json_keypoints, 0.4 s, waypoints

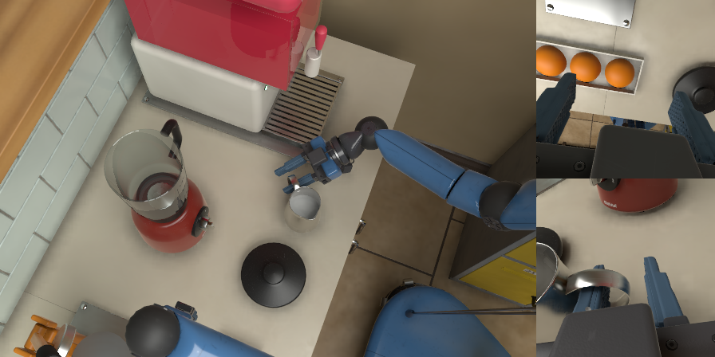R 635 -206 66, 65 66 -36, 71 -70 0, 37. L 682 215 252, 0 0 -100, 0 -100 0, 94. Camera 510 218 1288, 13 -32 -94, -93 -37 0
{"right": {"points": [556.4, -286.0, 109.6, 614.8, -186.4, 66.2, 655.3, -226.3, 66.4]}, "left": {"points": [682.5, 215.5, 372.4, 682.5, 158.4, 252.4, 682.4, 272.4, 252.4]}}

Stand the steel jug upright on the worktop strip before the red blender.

{"right": {"points": [557.6, -284.6, 109.0, 629.1, -198.1, 65.5, 643.4, -212.1, 65.5]}, "left": {"points": [682.4, 215.3, 372.5, 682.5, 158.2, 252.6, 682.3, 272.2, 252.5]}}
